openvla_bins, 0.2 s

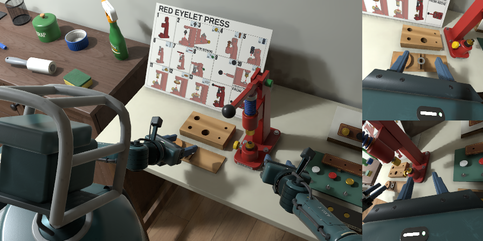R 259 112 1201, 2 -28 96, 96 28 6, 48. L 6 68 1335, 59 -13 80, 77 39 -51, 67. Base. Camera 1877, -10 -69 -72

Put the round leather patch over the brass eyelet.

128 128 128 128 128 128 111 101 129 138 125 120 123 156 128 128 128
